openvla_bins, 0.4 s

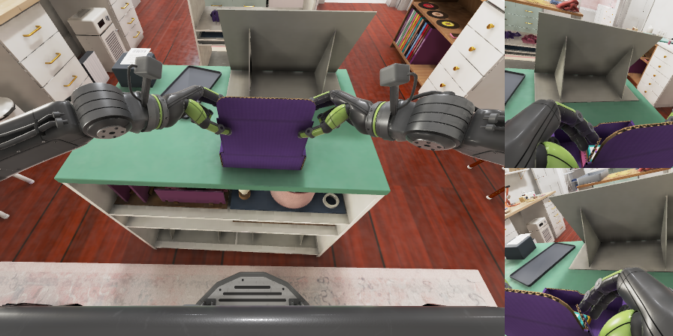R 108 -93 466, -76 33 55, 5 -83 56, 32, tips 15 23 124, 24 70 126, 6 70 125, -10 40 66, -21 39 60. L -55 -100 469, 77 39 51, -5 83 -56, 32, tips 15 -23 124, 24 -70 126, 6 -70 125, -10 -40 66, -21 -39 59. Base. Head 0 55. Camera 1227, 0 -57 -82

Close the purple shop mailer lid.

128 128 128 128 128 128 83 128 128 128 128 128 128 128 128 128 128 128 128 128 128 128 129 128 128 128 128 128 83 128 128 128 128 128 128 128 128 128 128 128 128 128 128 128 128 128 128 128 128
